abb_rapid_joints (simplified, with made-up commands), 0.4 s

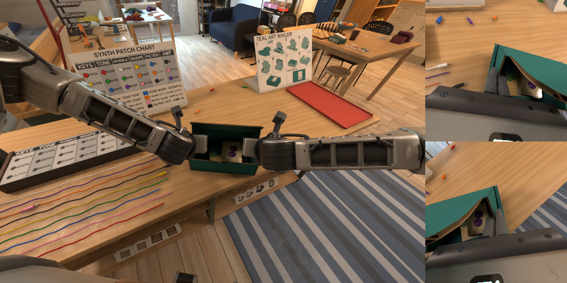R joints 79 33 -106 119 23 -78 101, 473 -86 120, 72 3 -69, 1 -100 -2, 2. L joints 96 32 -126 123 27 -74 118, 464 124 120, 72 3 -69, 7 -100 2, 2. Torso joints 464. Base. Head 8 48. Camera 118 11 515, 66 9 -74, 14 -99 0
T_ROB_R: MoveAbsJ [79.3,33.1,-106.4,119.3,23.5,-78.4,100.9], v10, fine, tool0;
T_ROB_R: g_MoveTo 2.0;
T_ROB_L: MoveAbsJ [96.1,31.8,-126.0,123.2,27.2,-73.7,118.1], v10, fine, tool0;
T_ROB_L: g_MoveTo 2.0;
Set_torso [463.8];
Set_base [0.0,0.0,0.0];
Set_head [7.9,48.1];

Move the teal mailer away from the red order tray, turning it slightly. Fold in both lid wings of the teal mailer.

T_ROB_R: MoveAbsJ [79.5,33.1,-106.2,119.5,23.7,-78.7,100.9], v10, fine, tool0;
T_ROB_R: g_MoveTo 0.2;
T_ROB_L: MoveAbsJ [94.5,36.6,-126.1,125.0,18.5,-69.6,103.0], v50, fine, tool0;
T_ROB_L: g_MoveTo 77.3;
Set_torso [461.4];
